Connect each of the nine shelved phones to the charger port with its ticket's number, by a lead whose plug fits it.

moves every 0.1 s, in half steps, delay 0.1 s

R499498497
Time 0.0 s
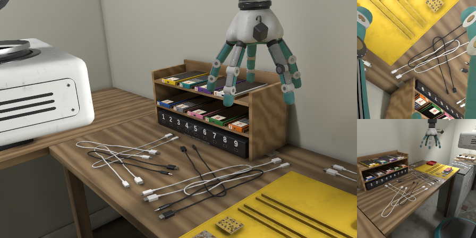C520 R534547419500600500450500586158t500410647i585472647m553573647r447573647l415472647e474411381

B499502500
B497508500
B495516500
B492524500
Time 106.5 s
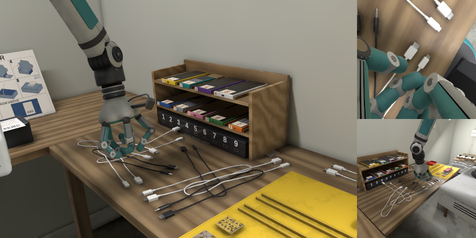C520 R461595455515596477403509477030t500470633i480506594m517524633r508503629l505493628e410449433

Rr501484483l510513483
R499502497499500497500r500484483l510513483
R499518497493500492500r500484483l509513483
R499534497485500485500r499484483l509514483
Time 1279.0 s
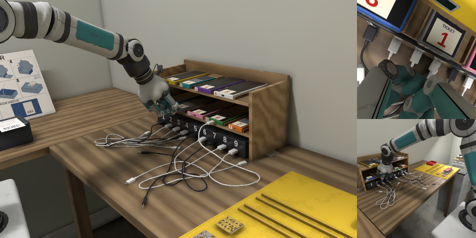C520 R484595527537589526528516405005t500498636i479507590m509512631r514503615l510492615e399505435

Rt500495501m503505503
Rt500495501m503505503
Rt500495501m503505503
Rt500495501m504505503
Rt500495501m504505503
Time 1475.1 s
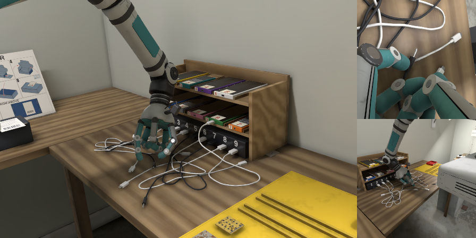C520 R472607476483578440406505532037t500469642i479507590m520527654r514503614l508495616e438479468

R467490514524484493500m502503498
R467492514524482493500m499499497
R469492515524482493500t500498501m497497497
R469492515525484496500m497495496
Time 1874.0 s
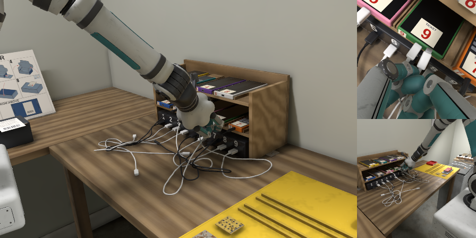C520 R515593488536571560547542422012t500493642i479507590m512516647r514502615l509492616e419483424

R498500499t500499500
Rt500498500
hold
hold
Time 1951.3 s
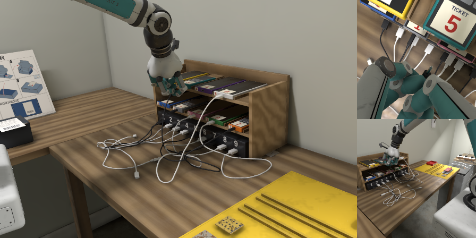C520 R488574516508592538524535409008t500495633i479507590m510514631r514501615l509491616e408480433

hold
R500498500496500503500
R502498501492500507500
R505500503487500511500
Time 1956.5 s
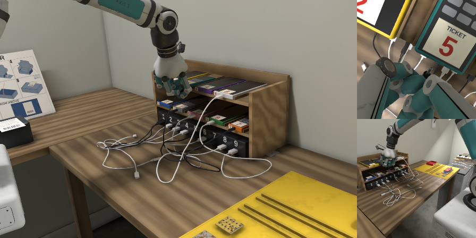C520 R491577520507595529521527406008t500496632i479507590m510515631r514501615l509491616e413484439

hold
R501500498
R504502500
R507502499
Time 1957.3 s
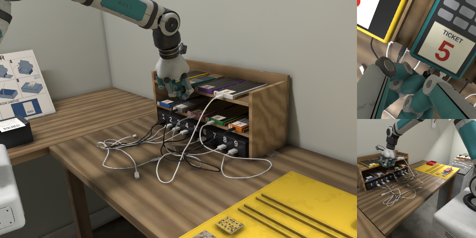C520 R493578520507595529521527406008t500496633i479507590m510515631r514502615l509491615e414485440

hold
hold
hold
hold
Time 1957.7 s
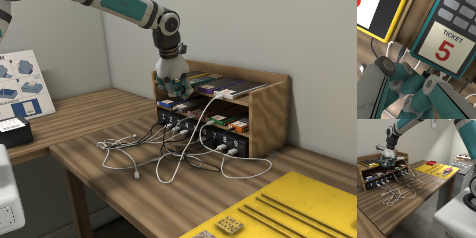C520 R493578520507595529521527406008t500496633i479507590m510515631r514502615l509491615e414485440

hold
hold
hold
Rm498498498
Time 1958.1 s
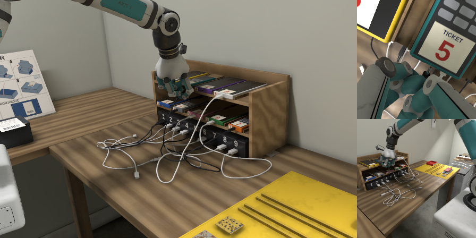C520 R493578520507595529521527406008t500496633i479507590m510515631r514501615l509491615e414485440

hold
hold
hold
R501496498
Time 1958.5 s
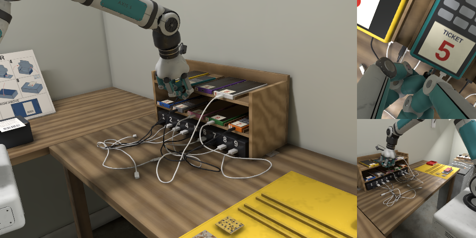C520 R493578520507595529521527406008t500496633i479507590m510515631r514502615l509491615e414485440

hold
R503496499
R502494501
R502494501
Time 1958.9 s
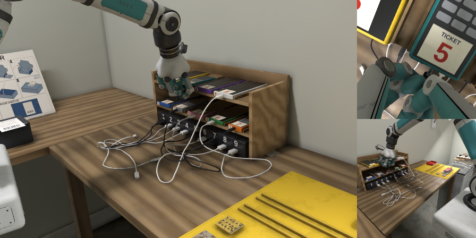C520 R493578521507595529521527406008t500496633i479507590m510515631r514502615l509491615e414486440

hold
R501496498
R501494498
R501494498
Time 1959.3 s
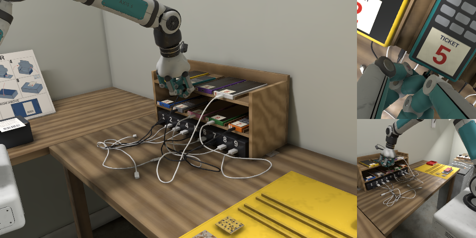C520 R493577521507595529521527406008t500496633i479507590m510515631r514502615l509491615e415486440

hold
R499496497
hold
hold
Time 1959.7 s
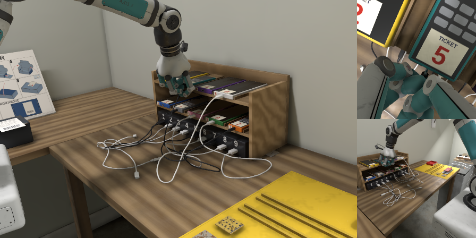C520 R494577521507595529521527406008t500496633i479507590m510515631r514501615l509491616e415486440

hold
hold
hold
R499496497
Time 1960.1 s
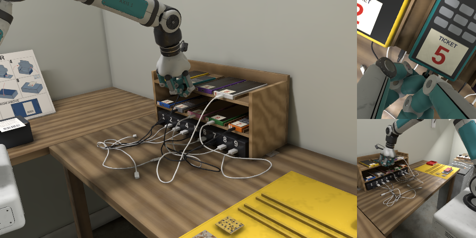C520 R493577521507595529521527406008t500496633i479507590m510516631r514501615l509491616e415486440

hold
R498494499
R497492498
hold
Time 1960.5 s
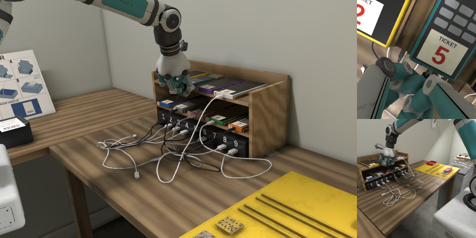C520 R493576521507595529521527406008t500496633i479507590m510515631r514502615l509491615e414486440

R497494496
R497494496
hold
R499496497
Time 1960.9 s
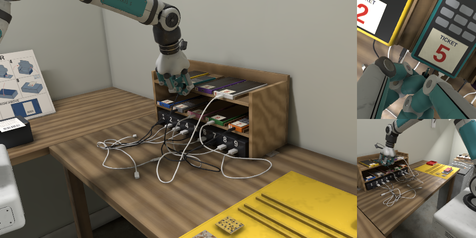C520 R493575521507595529521527406008t500496633i479507590m510515631r514502615l509491615e414485440

hold
hold
hold
hold
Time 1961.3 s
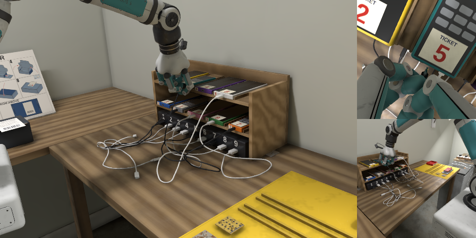C520 R493575521507595529521527406008t500495633i479507590m510515631r514502615l509491615e414485440

hold
hold
hold
hold
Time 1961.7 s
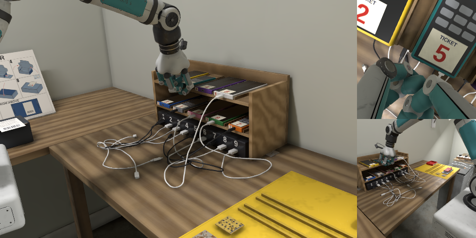C520 R493575521507595529521527406007t500496632i479507590m509515631r514501615l509491615e414485440

hold
hold
R484494487r497485484l506514485
R470488472
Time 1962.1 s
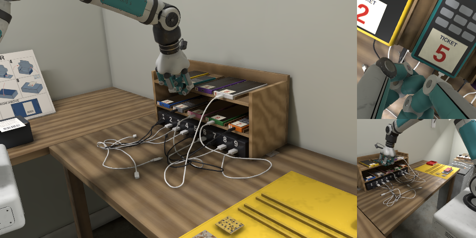C520 R493575521507595529521527406007t500496632i479507590m509515631r514501615l509491615e414485440

R460486453499498497500r497485485
R458492435497496494500
R465500419493492492500
R476506407492490489500
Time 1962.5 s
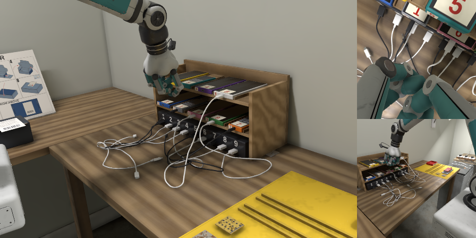C520 R484573507510596527526524406007t500496632i479507590m509514631r514501614l509491615e403478430

R481510402492488486500
R481510402492488486500
R481510402492488486500
R485512404492488486500
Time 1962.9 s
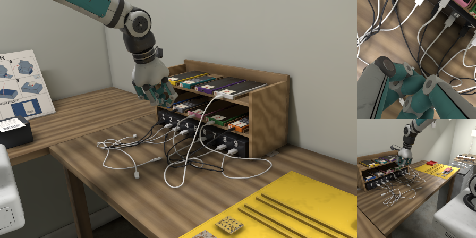C520 R480576488517596524535517408007t500496633i479507590m509514631r514501614l509491615e395474421

R494522412494490490500
R504534422497494494500
R515546435497496498500
R523554442
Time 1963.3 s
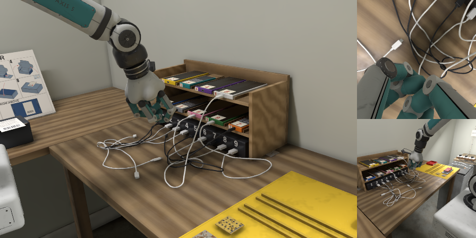C520 R480582470522595522542511410007t500497632i479507590m509514631r514501614l509491615e387473415

R528558445
R527556447
R522544457
R515530469
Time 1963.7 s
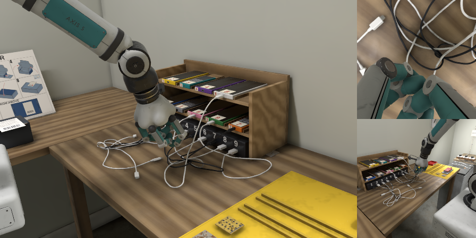C520 R486594459521595522542511410007t500497632i479507590m509514631r514501614l509491615e395474416

R507516483
hold
hold
hold
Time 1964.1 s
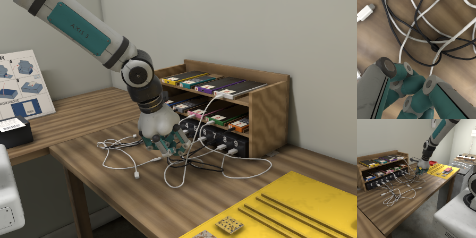C520 R488598456522595521542511410007t500496632i479507590m509514631r514501614l509491615e399475417

Rt500481506m500499505
hold
Rt500480506m501501505
Rt500478505m503503506
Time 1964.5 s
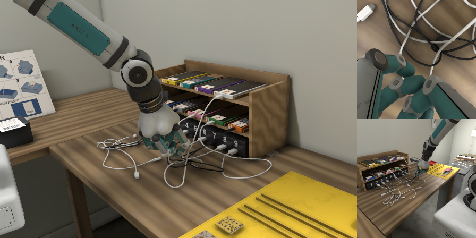C520 R488598456522595521542510410019t500478638i479507590m510514636r513501614l509491615e399475417

Rt500481503m504504506
Rt500487502m504504506
Rm504505506
Rm503505505
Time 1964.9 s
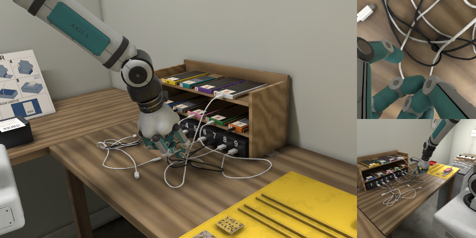C520 R488598456522595521542510410035t500460642i479507590m514518642r513501614l509491615e398475417

Rt500499501
Rt500498501
Rt500498501m501501501
Rt500498501
Rt500511501m494492501
Rt500513507
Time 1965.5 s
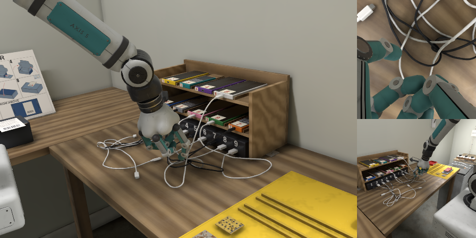C520 R488598456522595521542511410038t500459644i479507590m516522647r513501614l509491615e399475417

Rt500510508m494492501
Rt500513505m494492500
Rt500521498m494492499
Rt500519496
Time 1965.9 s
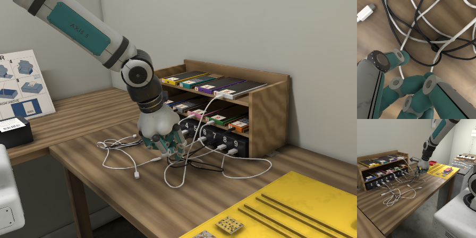C520 R488598456522595521542510410021t500474651i479507590m509513648r513501614l509491615e399475417

Rt500512496
Rt500505498
hold
Rt500502499
hold
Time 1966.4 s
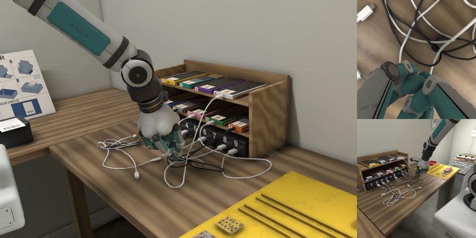C520 R488598456522595521542511410006t500491646i479507590m506508647r513501614l509491615e399475417

hold
R505510503500500496500
R512524507499500493500
R517538510498500492500
R521544512496498491500
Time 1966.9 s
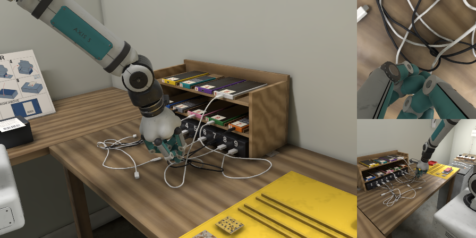C520 R490603457526594520543508410005t500491646i479507590m506508647r513501614l509491615e403476419

R515540511498498492500
R509528505498500495500
R503520499
R502514497
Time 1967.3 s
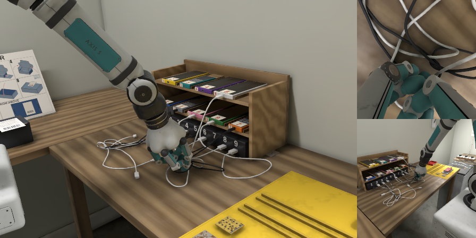C520 R493609459529594519544505410005t500491646i479507590m506508647r513501614l509491615e408478421

R505508487
R508502477
R513500468t500502498
R516500463t500504495
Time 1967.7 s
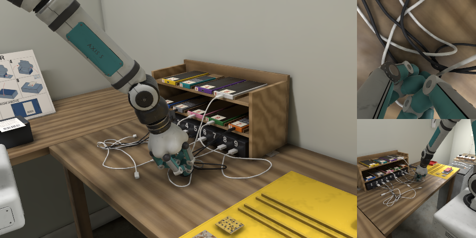C520 R495611456529594519543505410005t500492646i479507590m506508647r513501614l509491615e410479421

R516498459t500502496
R514498458t500501498m500502500
R512498458t500500501
R510498462t500502500
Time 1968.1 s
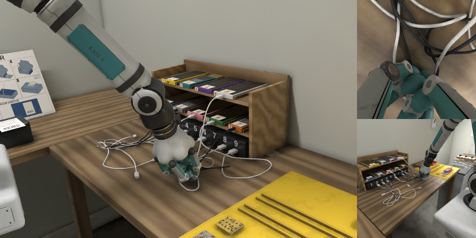C520 R498611447529594519544505410003t500493642i479507590m506506646r513501614l509491615e411479419

R505494475t500502499m499503501
R501486487
R498468495
R498452499
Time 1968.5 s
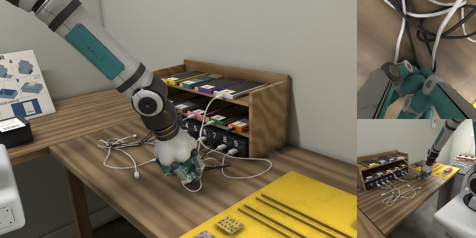C520 R499609444529594519544505410004t500493643i479507590m509502645r513501614l509491615e411479417

R498452499
R498462499
R499478497
hold
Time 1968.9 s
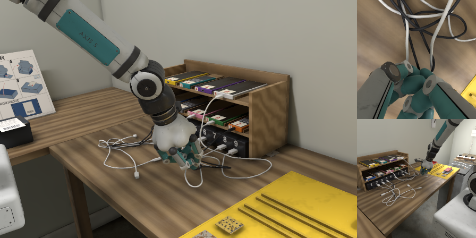C520 R499600444529594519544505410003t500494642i479507590m507507646r513501614l509491615e404476415

hold
hold
hold
hold
R497498501
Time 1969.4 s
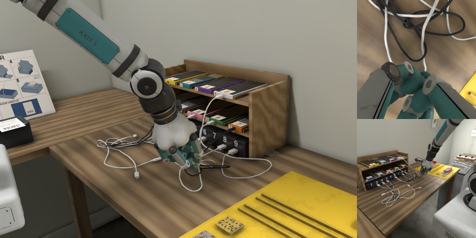C520 R499600444529594519543505410003t500495642i479507590m506508647r513501614l509491615e404476415

Rt500500501
hold
R500498500
Rt500499500
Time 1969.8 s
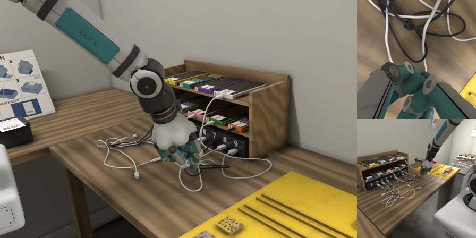C520 R499600444529594519543505410004t500494643i479507590m506508647r513501614l509491615e404476416

Rt500499500
R491496504501498498500
R478490515t500500501
R462484531504494497500t500500501
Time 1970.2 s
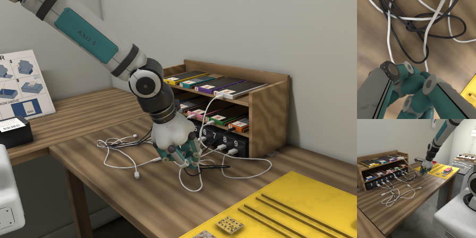C520 R498600445530593520544505410004t500493643i479507590m506508647r513501614l509491615e404476416

R449480547505492496500t500500501
R442484559504490497500t500499501
R445490570503488499500t500499501
R453496577504488497500t500499501
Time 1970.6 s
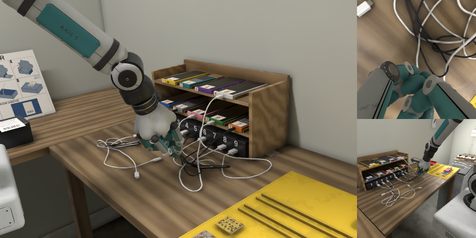C520 R487596457530592524550506414005t500492645i479507590m506508647r513501614l509491615e395474415

R455500580504488497500t500499501
R454502582503488499500
R459502582503488499500
R472504578503490499500
